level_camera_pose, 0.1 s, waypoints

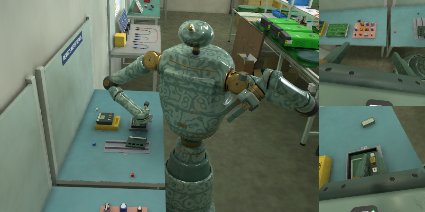R -52 982 1663, 1 56 83, 100 -1 -1, 19. L 289 573 1025, -72 67 -16, 6 30 95, 110. Base. Camera 1774, 2 47 88, 100 -5 0
R487746666501556583600499499019 L572643506428567484506530595110 B500500500

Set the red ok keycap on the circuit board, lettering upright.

R487744666500556583600500500019 L572643506427567484506530595110
